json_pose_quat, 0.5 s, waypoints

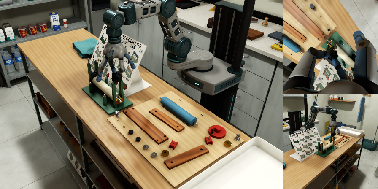R 630 -17 215, 0 0 -100, 2 -100 0, 14, tips 0 -16 156, 97 0 155, 0 17 156, -97 0 155. Base. Camera 1209 986 875, -48 -67 -56, -81 59 0
{"arm": {"position": [0.630, -0.017, 0.215], "rotation": [0.000, 1.000, 0.008, 0.000], "gripper": 0.014, "thumb": [0.000, -0.016, 0.156], "index": [0.097, 0.000, 0.155], "middle": [0.000, 0.017, 0.156], "ring": [-0.097, 0.000, 0.155]}, "base": [0.000, 0.000, 0.000]}

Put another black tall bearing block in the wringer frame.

{"arm": {"position": [0.630, -0.017, 0.204], "gripper": 0.000, "thumb": [0.000, 0.000, 0.147], "index": [0.097, 0.000, 0.156], "middle": [0.000, -0.009, 0.140], "ring": [-0.097, 0.000, 0.156]}}
